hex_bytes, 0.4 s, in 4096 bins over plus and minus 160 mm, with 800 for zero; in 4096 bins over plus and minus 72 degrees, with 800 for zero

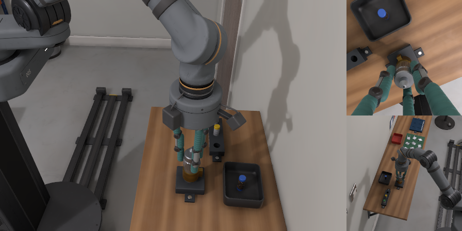R 44 545 469, 0 100 1, 20 1 -98, 36. Camera 637, 0 66 75, 100 0 0

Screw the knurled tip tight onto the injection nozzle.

8017FE800801800807C43
